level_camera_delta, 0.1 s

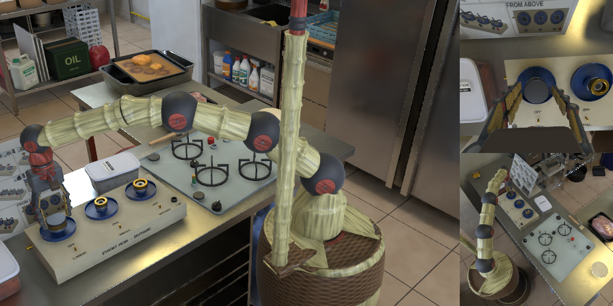R -534 952 1116, 0 100 0, 76 0 65, 70. Camera 1960, 0 54 84, 100 -1 0

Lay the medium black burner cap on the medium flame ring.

R501489502
